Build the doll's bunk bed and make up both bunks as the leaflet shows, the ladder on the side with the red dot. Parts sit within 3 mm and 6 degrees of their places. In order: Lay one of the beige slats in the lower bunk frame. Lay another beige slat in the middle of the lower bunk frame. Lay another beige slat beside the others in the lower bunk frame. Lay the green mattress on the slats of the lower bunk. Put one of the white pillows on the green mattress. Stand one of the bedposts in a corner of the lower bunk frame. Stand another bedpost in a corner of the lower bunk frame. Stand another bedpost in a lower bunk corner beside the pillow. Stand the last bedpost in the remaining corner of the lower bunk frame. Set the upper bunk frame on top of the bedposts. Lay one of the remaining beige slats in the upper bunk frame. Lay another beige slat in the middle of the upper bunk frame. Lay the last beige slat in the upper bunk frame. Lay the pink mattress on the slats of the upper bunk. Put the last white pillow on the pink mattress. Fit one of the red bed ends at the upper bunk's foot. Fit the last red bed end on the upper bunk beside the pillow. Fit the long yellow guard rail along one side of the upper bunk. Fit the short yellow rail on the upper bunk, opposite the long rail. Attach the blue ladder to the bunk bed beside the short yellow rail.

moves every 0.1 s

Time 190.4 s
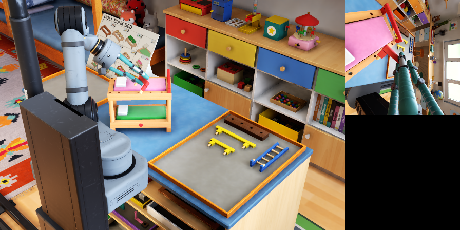C534 R468704625581559505554423534027e420627571

R455491530512504476500
R454494530512504476500
R453499530512504476500
R454504529512504477500
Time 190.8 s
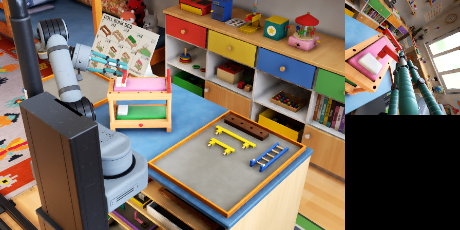C534 R448702637596527506526404515027e400644587

R458511527512504478500
R462518524510503480500
R474524516507502486500
R487525509504501492500
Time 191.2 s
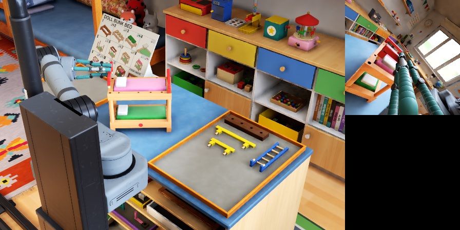C534 R433709646600502504502400500027e386674599

R496518504501500496500
R499510502
R500504501
R500502500
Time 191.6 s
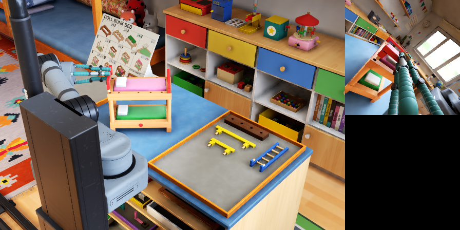C534 R432713647600500504500400500027e385682601

hold
hold
hold
R502501502
R503502503499500499500
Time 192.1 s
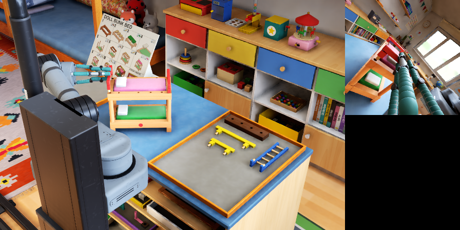C534 R433713647600500504500400500027e385683601

R503504502
R501505501
R500505500
R500505500
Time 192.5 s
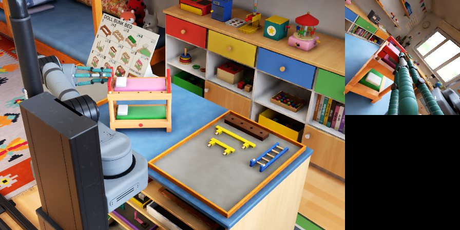C534 R433715647600499504499400501027e386685602

R500505500
R500506500
R500506500
R500505500
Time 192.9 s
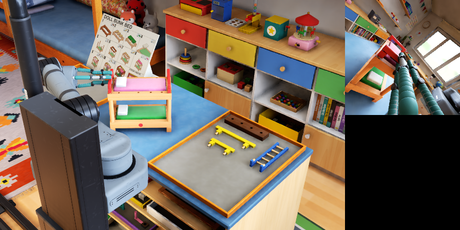C534 R433718647600499504499400501027e386687602

R500503500
hold
hold
R500501500500500500510
R500501500500500500508
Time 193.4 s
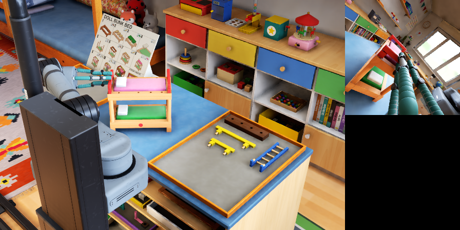C534 R433718647600499504499400501028e386688602

hold
hold
hold
hold
R488498500
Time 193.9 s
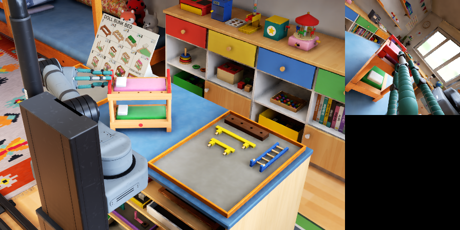C534 R433719647600499504499400501035e386688602

R479494500500500501500
R487479498501500502500
R506465497502501504500
R530471495504503511500
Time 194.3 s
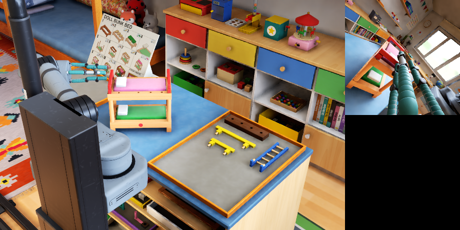C534 R429710647600502504502400499035e384681600

R547487491507505518500
R553497489508506521500e540435491
R552500488508506523500e542442484
R551500488509505523500
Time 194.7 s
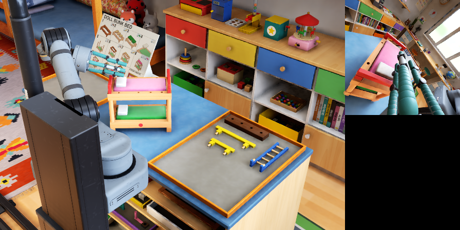C534 R451707643595531498531406488035e400654597

R551500489509505523500
R552500490509505523500
R552500490509505523500
R551500490509505523500
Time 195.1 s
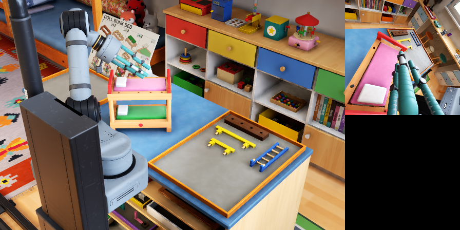C534 R474707638579562498559424472035e421635587

R551499490508505523500
R551501491508505523500
R551503491508505523500
R550509491508505522500
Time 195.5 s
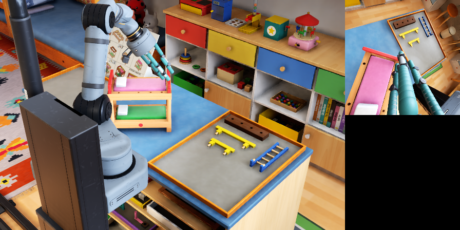C534 R496708633553585501578452459035e442627578

R548516492509504521500
R545525492508504519500
R541531493507504518500
R539535493507503518500
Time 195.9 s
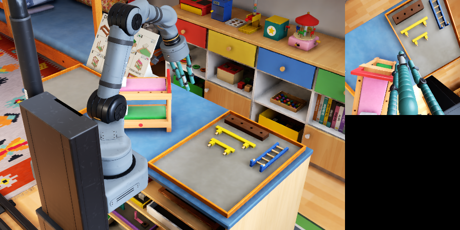C534 R516717630527596509584481449035e464628577

R538537493507503517500e554514505
R538537493507503517500e558519505
R538537493507503517500e563523503
R538537493507504517500
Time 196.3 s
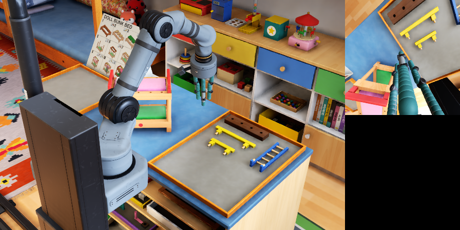C534 R533733627503598517583508444035e489635579

R538537493507504518500
R537536494508503518500
R537536494508503517500
R537537494508504517500
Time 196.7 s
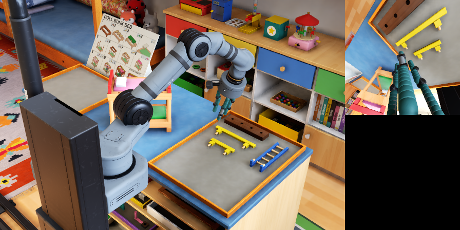C534 R550748623479594528574534441035e520652577

R536535494507504517500
R530529495506503514500
R520522497505502510500
R508513499503501505500
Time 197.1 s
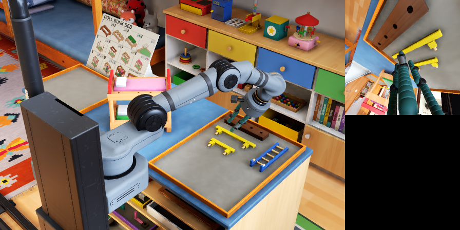C534 R564760621462585536562553441035e542676571

R501506500
hold
hold
hold
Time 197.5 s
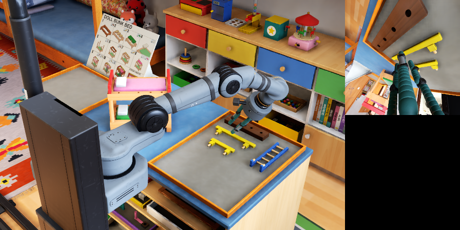C534 R564762621461584537561554442035e543678570

R501512500
R501522499500500500494
R501521499
R501513500
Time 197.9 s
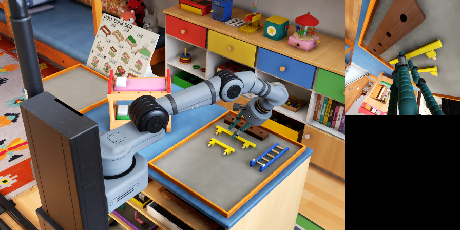C534 R565768621461584537561554442029e544683570

R500506501500500500500
hold
hold
R500500500500500500489
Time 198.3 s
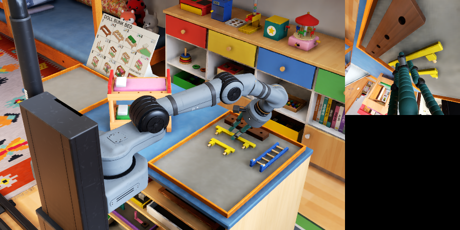C534 R565770621461584537561554442029e545685570

hold
hold
hold
hold
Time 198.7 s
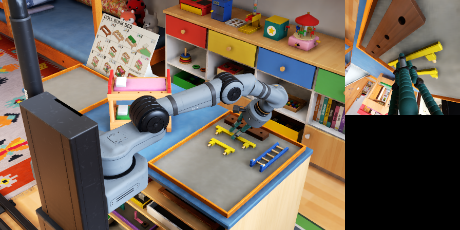C534 R565770621460584537561554442022e545685570

hold
R500489499499501499489
R500477497497502497500
R500473491492507492500
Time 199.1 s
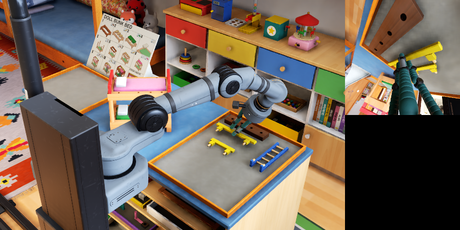C534 R565764620465587536561550438022e543679570

R499475485486512487500
R498476482482514484500
R498476482480514484500
R499476481480514484500e454470517
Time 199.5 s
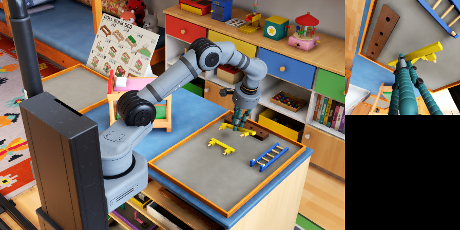C534 R564753612492598517553519418021e525656575

R500476481481514484500
R500475481481514484500
R500475481481514484500
R500475481481515483500
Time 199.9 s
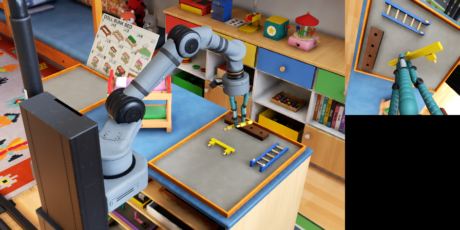C534 R564742604517598491535485408021e508647580

R500474481483515481500
R500474482485515480500
R500474482487516479500
R500475483489516478500
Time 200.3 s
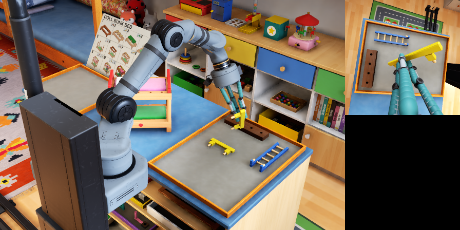C534 R564731596539585466506461408021e494645586

R500475483491515477500
R500475484493514475500
R500476485494513474500
R500477486495513474500
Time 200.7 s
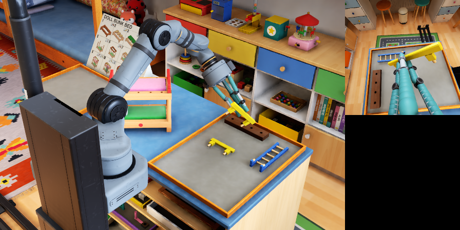C534 R564720589558564450472458414021e484645589

R499477485495513475500
R499477485495513475500
R499477486496513474500
R499476486496513474500
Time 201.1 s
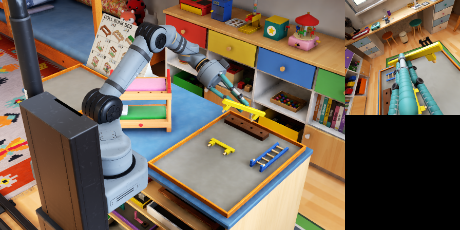C534 R563710583566538435443469424021e480650593

R498476486496513474507
R497477486496513474500
R497478486495513474500
R498481488496511477500
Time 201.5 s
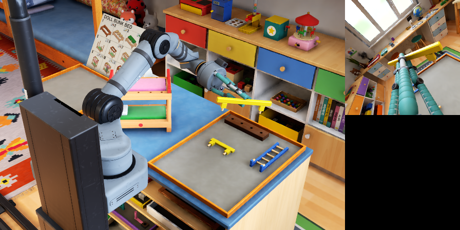C534 R562700577562510422423491437022e483658598

R498485491497509482500
R498491494498506489500
hold
hold
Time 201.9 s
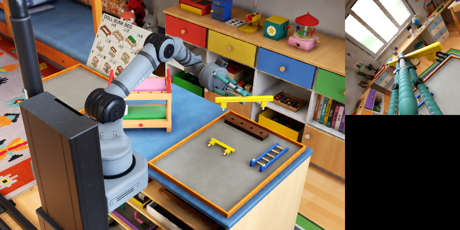C534 R561697575557500418418500443022e487662600

hold
B500502500
B500507500
R500500501 B500515500
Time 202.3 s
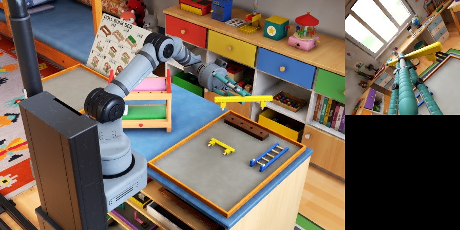C534 R560697576557500418418500443022e486662601

B500523500
B500531500
B500539500
B500545500
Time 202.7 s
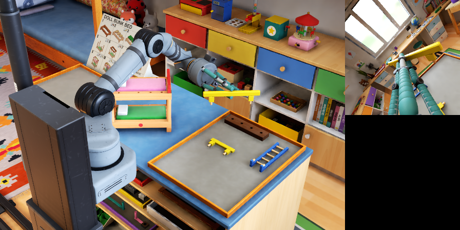C534 R550697586557500418418500443022e477662610

B500551500
B500556500
B500561500
B500564500
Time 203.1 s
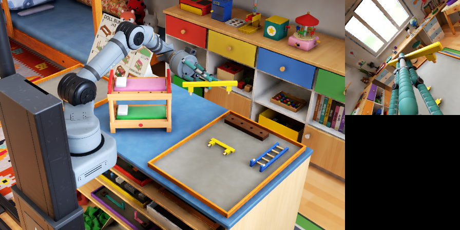C534 R531697604557500418418500443022e459662626

B500567500
B500569500
B500570500
B500570500
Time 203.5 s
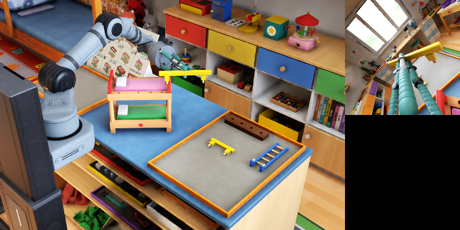C534 R509697625557500418418500443022e437662647

B500569500
B500568500
B500565500
B500562500
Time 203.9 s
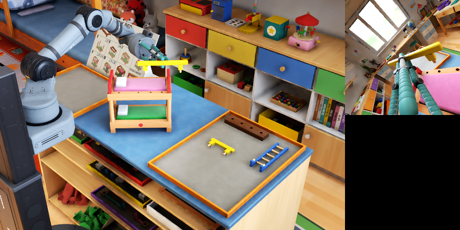C534 R487697645557500418418500443022e416662668

B500557500
B500552500
B500546500
B500540500
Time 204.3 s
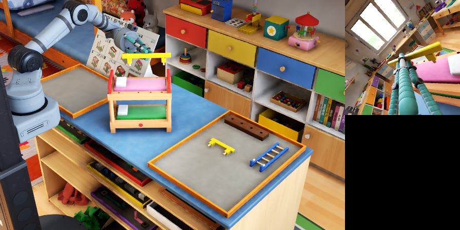C534 R471697660557500418418500443022e399662684

B500533500
B500525500
B500517500
B500509500
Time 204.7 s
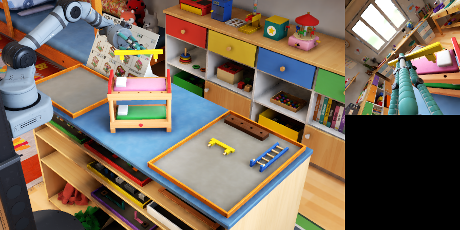C534 R464697667557500418418500443022e390662692

hold
hold
hold
hold
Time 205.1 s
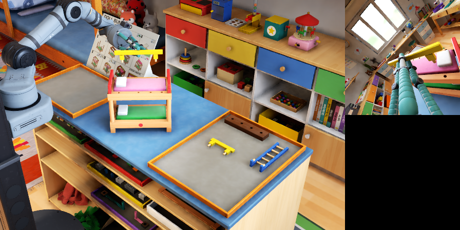C534 R464697667557500418418500443022e390662692

hold
hold
R500510500500500500490
R501521499
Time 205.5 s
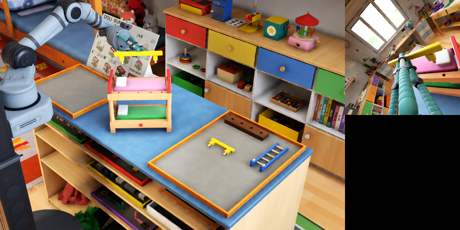C534 R464700667557500418418500443022e390663692

R502530499
R502533499
R501527500
R501518500501499500507
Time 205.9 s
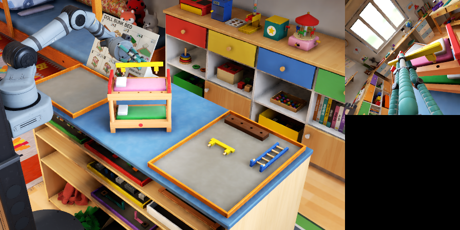C534 R465712667557500418418500443021e393672695

R500511499
R500506499
R500503500
hold
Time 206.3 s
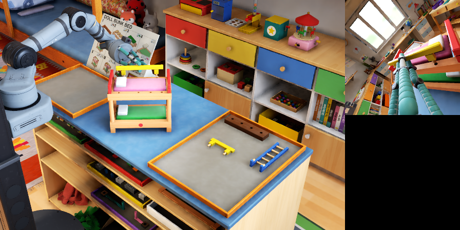C534 R465715667558500418418501442022e393674695

hold
hold
R501500500499500501490
R501501500498500502500
R501503501499500502500
